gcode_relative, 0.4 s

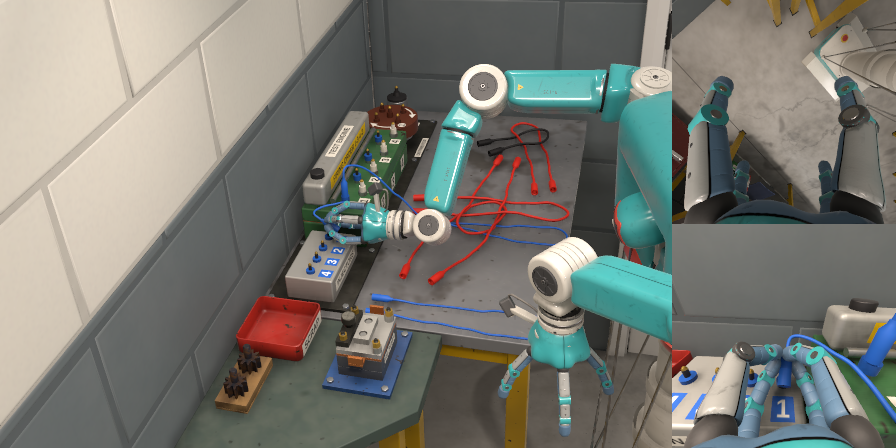R 682 -237 907, 96 -26 -4, -22 -71 -67, 17, tips 0 -11 121, 7 0 122, 0 19 125, -12 0 123. L 328 346 984, -1 -1 -100, -1 -100 1, 126, tips 0 73 123, 73 0 123, 0 -73 123, -73 0 123. Base. Camera 528 1243 1881, 8 -83 -55, -100 -4 -9

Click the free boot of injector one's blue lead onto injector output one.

T1 G91 G1 X0.0 Y0.0 Z0.0 A0.0 B0.0 C0.0 S0.0
T1 M100 (thumb) 0.0 17.5 -11.1
T1 M100 (index) -23.9 0.0 -19.6
T1 M100 (middle) 0.0 -24.3 -19.5
T1 M100 (ring) 23.5 0.0 -19.2
